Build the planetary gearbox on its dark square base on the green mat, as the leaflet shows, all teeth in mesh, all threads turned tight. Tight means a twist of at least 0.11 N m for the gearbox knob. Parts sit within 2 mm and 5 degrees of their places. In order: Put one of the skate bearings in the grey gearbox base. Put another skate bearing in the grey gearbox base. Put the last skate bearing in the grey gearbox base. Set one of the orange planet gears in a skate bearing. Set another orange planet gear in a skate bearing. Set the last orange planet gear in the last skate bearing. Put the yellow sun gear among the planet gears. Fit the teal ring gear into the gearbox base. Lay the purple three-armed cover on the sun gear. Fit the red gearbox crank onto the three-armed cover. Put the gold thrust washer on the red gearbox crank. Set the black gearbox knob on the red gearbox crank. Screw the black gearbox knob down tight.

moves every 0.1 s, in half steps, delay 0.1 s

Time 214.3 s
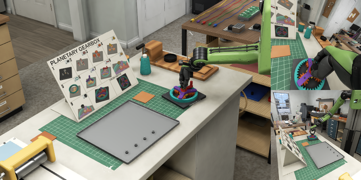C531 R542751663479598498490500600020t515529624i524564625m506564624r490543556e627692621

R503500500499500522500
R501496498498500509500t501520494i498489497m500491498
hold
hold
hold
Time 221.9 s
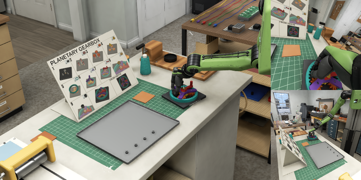C531 R531760663478597494476500597012t515528624i515566626m506543574r490540566e616696617

Rt500505499i501494498m500500499r500500499
Rt501510497i502490496m500500497r500500497
Rt501513496i502488496
Rt501508498i501493498m500500497r500500497
Rt500505499i500498500m500500497r500500497
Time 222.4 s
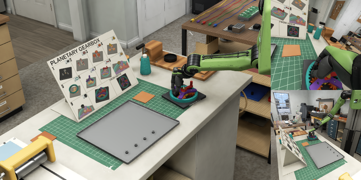C531 R531760663478597494476500597007t516530624i516561624m506544572r490540564e616696617

Rt500506499i500498500m500500497
Rt500507498i500495499m500500497r500500497
Rt500509497i501493497m500500497r500501497
R502498501t500510497i501491497m500500497
R502492501500502500500t500511497m500500497r500501498
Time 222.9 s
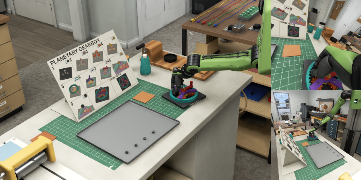C531 R531760663478597494476500597006t516532624i516560624m507544567r490541559e616696617

R504486501500504500500t500511497i501492498m500500497r500501498
R504484501500506500500i501493498m500501498
R502476501500506500500t499503499i500498499r500501499
R499468502500508500500t499498501i500502501m500501501
R497462500500510500500t499499501i500500501r500500501
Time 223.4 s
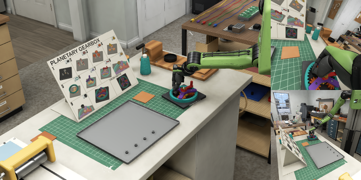C531 R532756663477597495480500598000t517540621i517553622m507544563r490542556e617695618

R497462498500510500500t499497503i499505503m500499511r500498510
R497478498t499499502i499503502
R498494499t499500502i499501502
Rt499504501i500497501
R500500500t500505500i501496500
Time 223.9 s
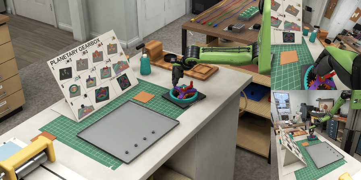C531 R531749663477597497486500599000t515537624i516557625m507543574r490541566e617694619

Ri501495500
Rt501507498i501493498m500500499r500500499 B500500501
Rt501512496i502488496m500500497r500500497 B500500511
B500500528
R497500498t500505498i500496498m500500497r500500497 B500500543
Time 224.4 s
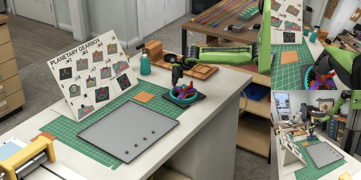C531 R530749662477597497485500599000t515542625i517552626m507544573r490541565e616694619

Ri500496499m500500497r500500497 B500500548
Rt500504499i500496499m500500497r500500497 B500500540
Rm500500497r500501498 B500500523
hold
R506500503
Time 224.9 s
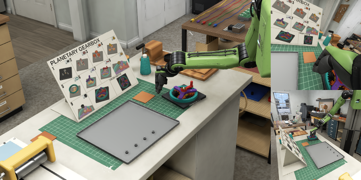C531 R511749647478597493471500596000t514541625i516553626m507544568r490541560e603694618

Rt501504498
R499500499m500500501
hold
hold
hold
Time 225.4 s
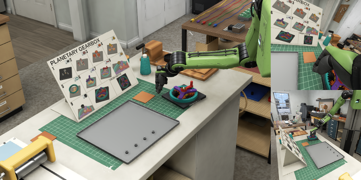C531 R512749648478597493471500596000t515541624i516553626m507544568r490542560e604694618

R518500513502508496500i501497499
R538500525502514493500t500497500i500503500m500500501r500499502
R546500531502520490500t500487500i499515501m500500504r500499504
R547500532503524489500t500481500i498522501m499500506r500499505
R547502535502528487500t500483500i499516500
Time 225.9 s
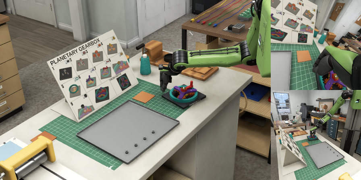C531 R518749652482598496481500598000t515538624i516556626m507544570r490541562e606692621

R546504534500532489500t500491500i499508499r500500502
R543510531500532492500
R538514528500526494500
R525520518502508496500
R513522507500492497500
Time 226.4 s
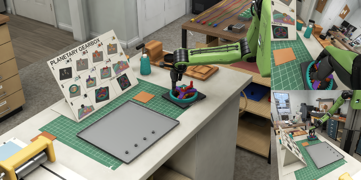C531 R531751661490600501508500600022t515522624i515573626m506544574r490540566e606691623

R504516502
hold
hold
hold
hold
R500510500500490500500i500499500
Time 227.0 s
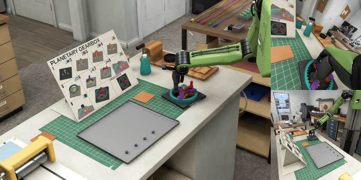C531 R532755662491600500504500600022t515522624i515573626m506544574r490540566e607691623

R500520500500480500500t501505499i501495499m500500499
R500524500500480500500t500502500i500498500m501500500
R500520500500482500500t500505499i500496499m500500499
R500516500500486500500t501508498i501492498m500500497r500500497
R500512500500492500500t500498500i500501500m500500501r500500501
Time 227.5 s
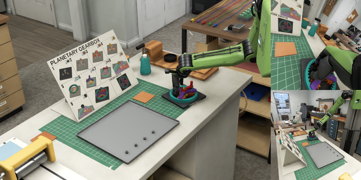C531 R532759662492600499490500600017t515525624i515570625m506544574r490540566e609691622

Rt500501500i500498500m500500501r500499500
Rt500496501i499505501m500500502r500500502
Rt500501500i500499500
Rt500498501i499502501
hold
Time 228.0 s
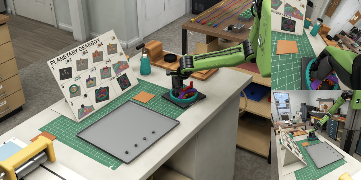C531 R532761662492600499486500599016t515526624i516569625m506544574r490540566e610691622

hold
Ri500501500
Rt500498500
Rt500504500i500493499
Ri500494500
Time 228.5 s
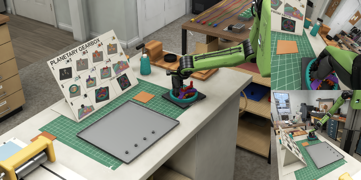C531 R532761662492600499487500599016t515525624i515569626m506544574r490540566e610691622

hold
Rt500503499i500497499
Rt500508498i501491497m500500498r500500498
Rt501513496i502486495m500500497r500500497
Rt501514496m500500497
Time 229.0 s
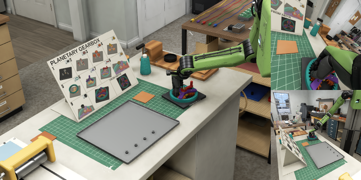C531 R532761662492600499487500599013t515527624i515566625m506544574r490540566e610691622

Rt501514496i502486496m500500497r500500497
Rm500500497r500500497
Rm500500497
Rm500500497r500500497
hold
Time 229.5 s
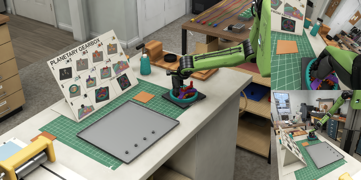C531 R532761662492600499487500599012t515528624i515565625m506544568r490540561e610691622

Rm500500497r500501497
hold
R499498499m500500497r500501498
hold
hold
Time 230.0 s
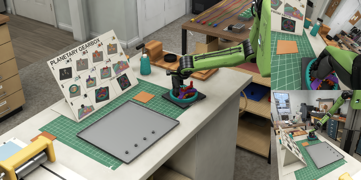C531 R532761662492600499487500599012t515528624i515565625m507544564r490542557e610691622

R500496500500502500500m500501499r500501499
R500492500501504501500
R501488499501508501500
R501484499500512500500
R500476500500518500500
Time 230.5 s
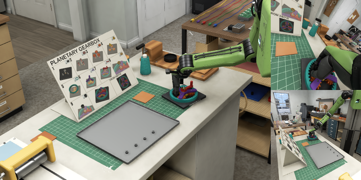C531 R532759662491600499491500600012t515528624i515565625m507545563r490543556e610691623

R500470500500524500500
R499468499500528500500
R499470499500528500500
R499480499500516500500
hold
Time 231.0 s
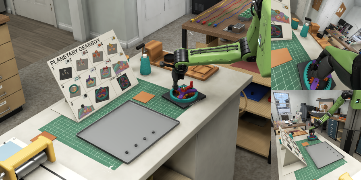C531 R532751662491600501514500599012t515528624i515565625m507545563r490543556e606690623

hold
hold
hold
R492498489500490506500
R482494476500478511500
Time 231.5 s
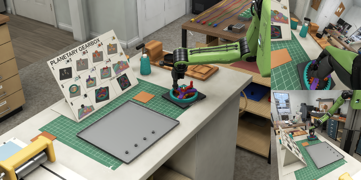C531 R532751662490600501513500599012t515528624i515565625m507545563r490543556e606690623

R477492467501470516500
R474492461500468520500
R470492457498470521500
R466492455497472523500
R466494453495474524500
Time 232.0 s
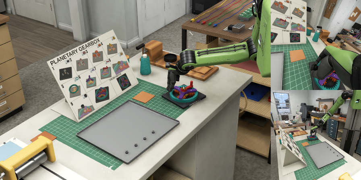C531 R524748652474597496486500599012t515528624i515565625m507545563r490543556e613690623

R466498450494474525500
R463504447492474527500
R460510444490476527500
R459514440490478527500
R455514435488480528500
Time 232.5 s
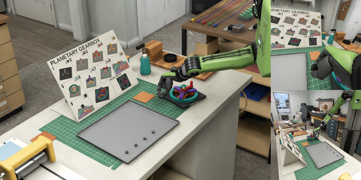C531 R513749637454587481463500593012t515528624i515565625m507545563r490543556e617692619

R453516434487484529500
R455516433485488528500
R455516433485490528500
R455518435487492527500
R463526447487496524500
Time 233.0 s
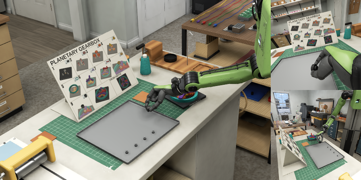C531 R499753618437569464451500587012t515528624i515565625m507545563r490543556e613700606

R473534460488498520500
R484536477491498514500
R492534489494500508500
R499528496
R499520499
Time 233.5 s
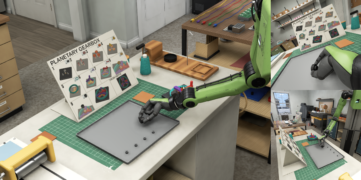C531 R493761610429556458449500586012t515528624i515565625m507545563r490543556e606704596

R500514500500500500500
R500510500
R500506500
hold
hold
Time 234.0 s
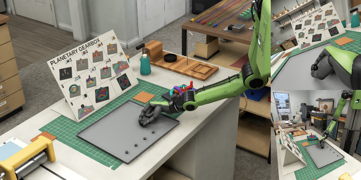C531 R493764610428556458449500586012t515528624i515565625m507545563r490543556e603705595

hold
Rt500511498i502488497
R500500500t500509498i502490497
R503502503t500507499i502491498
R506502503i501493498
R506500503t500506499
R507502504i500494499m500500501r500500501
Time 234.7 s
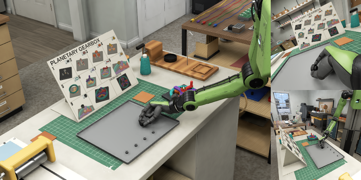C531 R494764611428556458449500586013t515527624i516565625m507545563r490543556e604705595

R507502504t500506499m500500502
R507504502i501495499r500499502
R504504502t500505499
Rm500499502
Rt499505499r500500501
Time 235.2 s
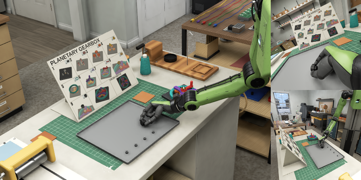C531 R495764611428556458449500586013t515527624i516566626m507545565r490542558e605704596

hold
Rt499504499i500496499
R503500500t500501500i500499500
Rt500499500i500501500m500500499r500500499
R500500500t500498500i500502500
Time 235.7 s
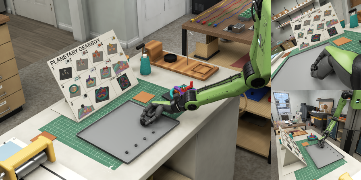C531 R496764611428556458449500586014t516527625i516566626m507544566r490542559e605704596

Rt500496500i500503500
Rt500495500i500504500
R499498499i500504500m500500504r500499504
Rm500500506r500499505
Ri499502500m500500506r500499506
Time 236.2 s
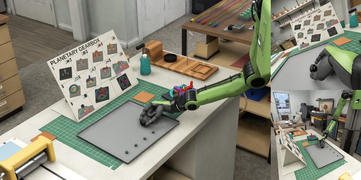C531 R495764611429556458449500586021t516521625i516571626m507543568r490541560e605704596

Rt499500500m500500505r500499504
Rr500500503
R500498500r500500502
R500492500503500497500
R497482500504500493500
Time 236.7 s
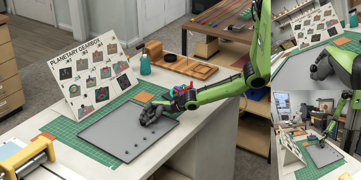C531 R495764611429556458449500586022t515521625i515573626m507543574r490540566e605704596

R497472497506500489500
R497468497507498487500
R496474493512498483500
R495482489513496479500
R495488486515494478500
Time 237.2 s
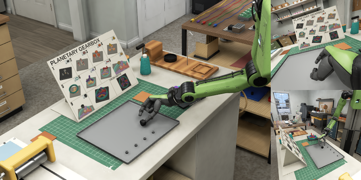C531 R495758611437568462448500585022t515521625i515573626m507543574r490540566e608704598

R493492484516492476500
R493492484516490473500
R493492484518488475500
R495494486517486478500
R495496486517484478500
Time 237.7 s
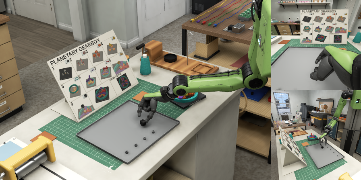C531 R494756607458586469440500580022t515521625i515573626m507543574r490540566e603705595

R495496486516482479500
R495496489516480482500
R496496490517478483500
R496496490516478485500
R499498493510486490500
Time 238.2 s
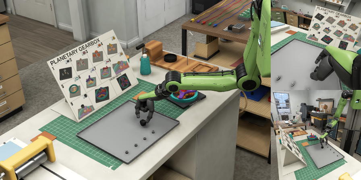C531 R494755604479595479427499568022t515521625i515573626m507543574r490540566e596705593

hold
hold
R499506499
R500512497
R500514497500500500500
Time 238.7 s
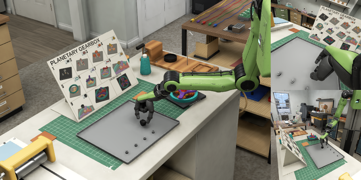C531 R494756604483597480424500565022t515521625i515573626m507543574r490540566e595705592

R500516497
R500516497500498500500
R500514497
R503514500
R504510502
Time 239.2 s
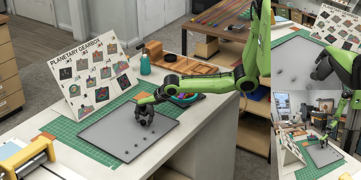C531 R494760603483597480423500564022t515521625i515573626m507543574r490540566e594705591

R508506506
R513502507500502500500
R513500507
R513500507500502500500
R508496506501500499500
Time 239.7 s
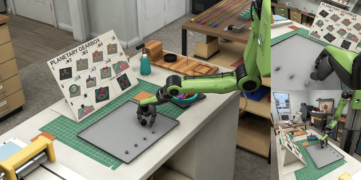C531 R496761605483597480424500565022t515521625i515573626m507543574r490540566e596705592

R503490503504498496500
R500486500506494494500
R496484498506492494500
R496486498506492494500
R497486497507490496500
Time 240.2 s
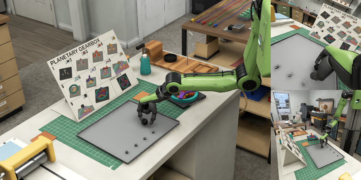C531 R497758605488598484421500561022t515521625i515573626m507543574r490540566e597705592

R496484496507490496500
R494486497506490494500
R496492498504494496500
hold
hold
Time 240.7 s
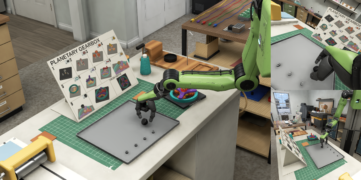C531 R496755605493599488417500555022t515521625i515573626m507543574r490540566e594705592

R501506501
R503512503
R503514503
R503514503
R503514503
R504514504
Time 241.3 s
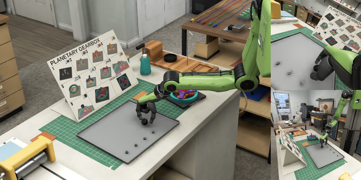C531 R497758606492599488417500555022t515521625i515573626m507543574r490540566e595705592

R508510506
R511504506500502500500
R511500506
R513500507500502500500
R514500506500502500500
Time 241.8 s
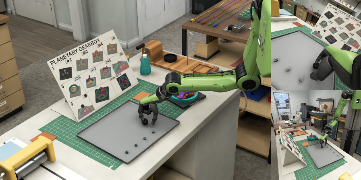C531 R499760607492599488417500556022t515521625i515573626m507543574r490540566e596705593

R513498505500502500500i500499500
R508494503501500499500
R504488502503496497500
R501486501504494496500
R501486501504494496500
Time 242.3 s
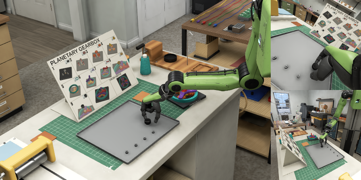C531 R502759608493599490417500556022t515521625i515572626m507543574r490540566e599705594

R500484500506494497500
R500486500506494497500
R500492500
hold
hold
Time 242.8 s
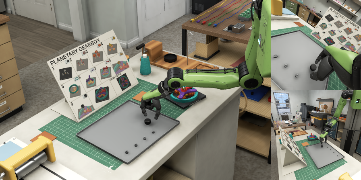C531 R502756609496600494415500552022t515521625i515572626m507543574r490540566e599704595

Rt500499500i500502500m499500501
Rt500492501i501510501m499501510
Rt500481501i502521501m498514535
Rt500472499i507526499m498537547
Rt500475497i504521497m499558538
Ri506513497m502544517
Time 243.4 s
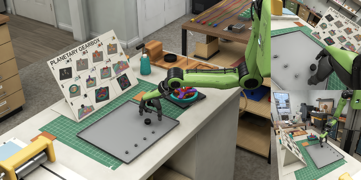C531 R502756609496600494415500552067t515499625i519596626m504566617r490540566e599704595

Rm502526502
Ri503503500m502512500
Rm500507500
hold
hold
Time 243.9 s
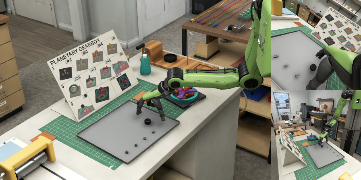C531 R502756609496600494415500552096t515488623i524606624m506606626r490540566e599704595

hold
B500500499
B500500490
B500500473
R501500501 B500500455
R503498503 B500500443
B500500440
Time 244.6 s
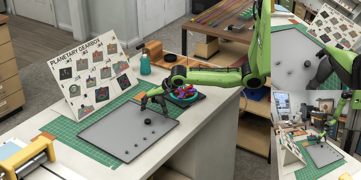C531 R508756617496600494419500558096t515488623i524606624m506606626r490540566e604704596

R503500500 B500500444
B500500455
R498500499 B500500472
R497500498 B500500490
R497500498
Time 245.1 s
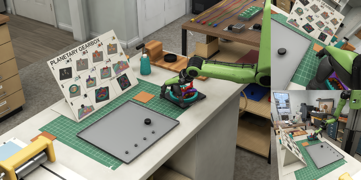C531 R527755637495600495431500572096t515488623i524606624m506606626r490540566e617704598

hold
hold
hold
hold
hold
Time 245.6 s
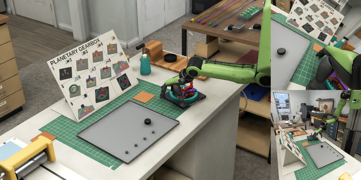C531 R527756636495600495431500572096t515488623i524606624m506606626r490540566e617704598

hold
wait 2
R483492485501492498500t500508502i500497501m500497500
R465488469502484497500t500518502i500489501m500488500
R444490454504474498500i500488501
R430496441505466496500t500512500i500488500m500489500
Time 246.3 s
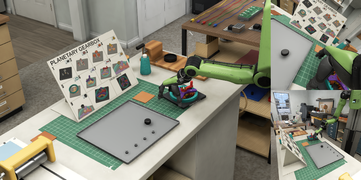C531 R523754633496600495427500568091t515496624i524601626m506602626r490540566e613705596

R422498436507462497500t500510500i500489500m500489500
R424500437507464497500t500513500i500489500m500488500
R437502445504470498500t500513500i500489500m500488500
R450506455503478499500i500489500m500488500
R467512470500488500500t500502500i500494500m500493500
